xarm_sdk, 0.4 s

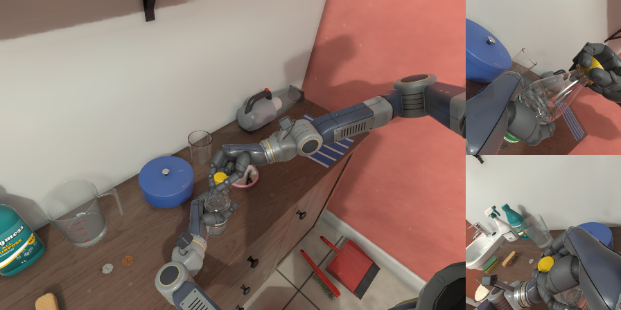R 481 66 205, -16 90 -41, 98 18 1, 1, tips 18 32 123, 18 51 122, 6 46 60, -10 43 56, -22 42 51. L 478 19 110, -17 -99 -1, -99 17 -1, 22, tips 14 -21 123, 21 -63 123, 4 -54 123, -12 -59 120, -27 -74 109. Camera 192 341 696, 47 -53 -70, -70 -71 7
right.set_servo_cartesian([480.8, 65.8, 205.4, 179.0, -65.6, 101.4])
right.set_gripper_position(7)
right.move_thumb(18.1, 32.4, 122.8)
right.move_index(17.7, 50.5, 122.4)
right.move_middle(6.0, 45.9, 59.7)
right.move_ring(-10.4, 42.7, 55.9)
right.move_little(-22.1, 41.7, 50.7)
left.set_servo_cartesian([477.9, 18.6, 109.6, -143.2, -89.2, -136.4])
left.set_gripper_position(194)
left.move_thumb(14.1, -21.3, 122.7)
left.move_index(21.0, -62.6, 123.3)
left.move_middle(4.3, -53.8, 123.2)
left.move_ring(-12.3, -58.6, 119.8)
left.move_little(-27.2, -73.8, 108.6)

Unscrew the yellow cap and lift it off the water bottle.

right.set_servo_cartesian([480.4, 64.0, 205.9, 179.7, -65.1, 111.3])
right.set_gripper_position(0)
right.move_thumb(18.3, 59.4, 110.9)
right.move_index(21.1, 30.6, 111.6)
right.move_middle(6.2, 45.8, 63.0)
right.move_ring(-10.1, 42.3, 56.1)
right.move_little(-21.6, 41.7, 50.9)
left.set_servo_cartesian([475.5, 20.9, 107.5, -77.4, -89.9, -208.8])
left.set_gripper_position(62)
left.move_thumb(13.0, -45.3, 117.7)
left.move_index(21.1, -54.0, 121.3)
left.move_middle(4.5, -50.1, 121.4)
left.move_ring(-11.9, -56.8, 119.3)
left.move_little(-26.6, -69.9, 108.9)
